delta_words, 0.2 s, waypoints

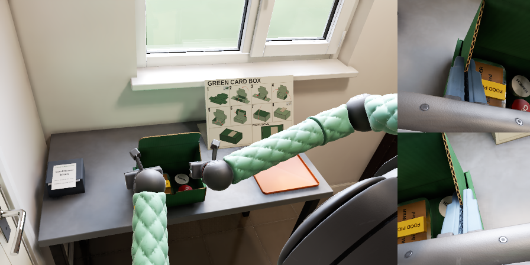R 74 789 818, -20 58 79, 97 2 23, 2. L -127 787 761, -25 57 78, 95 -2 32, 2. Base. Camera 926, 5 62 78, 100 -9 0

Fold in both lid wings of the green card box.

R right 3 down 15 near 8 tipaway 8 tipleft 2 close 2 L right 1 down 16 near 9 tipaway 9 tipleft 3 close 2 B500500500
